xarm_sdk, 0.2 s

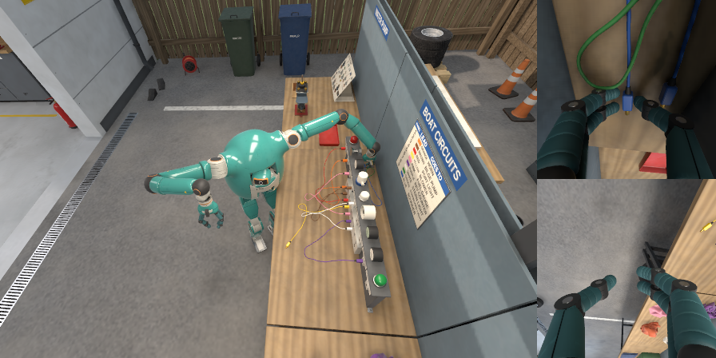R 341 -370 1155, 21 -9 -97, 33 94 -2, 28, tips 0 -23 145, 12 22 147, -12 22 147. L 228 735 820, -17 12 -98, -46 -89 -2, 18, tips 0 18 145, 12 -17 147, -12 -17 146. Base. Camera 994 -337 2197, -57 24 -78, 46 88 -7
right.set_servo_cartesian([340.6, -369.9, 1155.0, -179.0, 13.0, 160.9])
right.set_gripper_position(187)
right.move_thumb(0.0, -22.8, 145.3)
right.move_index(11.5, 21.7, 146.7)
right.move_middle(-11.5, 22.5, 147.1)
left.set_servo_cartesian([228.0, 734.8, 819.6, -178.5, 12.0, -27.1])
left.set_gripper_position(124)
left.move_thumb(0.0, 18.3, 145.4)
left.move_index(11.5, -17.1, 147.0)
left.move_middle(-11.5, -17.1, 146.4)
base.move(0.0, 0.0, 0.0)

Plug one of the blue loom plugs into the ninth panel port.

right.set_servo_cartesian([341.0, -369.3, 1155.0, -179.0, 13.0, 160.9])
right.move_thumb(0.0, -22.0, 145.5)
right.move_index(11.5, 21.6, 146.7)
right.move_middle(-11.5, 22.6, 147.0)
left.set_servo_cartesian([229.0, 733.3, 815.4, -179.0, 12.0, -27.4])
left.set_gripper_position(140)
left.move_thumb(0.0, 18.2, 145.4)
left.move_index(11.5, -20.7, 148.8)
left.move_middle(-11.5, -17.4, 146.5)
base.move(0.0, -0.2, 0.0)
